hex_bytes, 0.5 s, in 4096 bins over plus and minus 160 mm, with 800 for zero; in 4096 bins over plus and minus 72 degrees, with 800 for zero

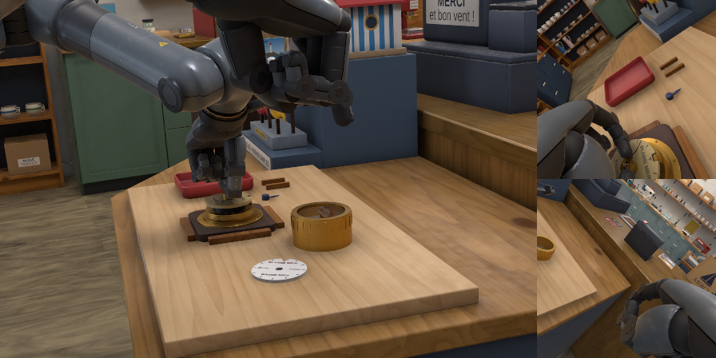R 8 111 522, 7 100 5, 81 -8 59, 0, tips 35 77 95, 30 110 120, 6 40 65, -13 38 60. L -80 292 996, 1 100 0, 43 -1 -90, 5, tips 17 -30 107, 25 -58 109, 6 -45 64, -14 -43 56. Camera 1195, -2 26 96, 100 7 0

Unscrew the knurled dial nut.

7FD7FE800800800801FFF8008008008008008008008008008008008007FB81680C7FD7FB5C2FFF800800800800800800800800800800800800
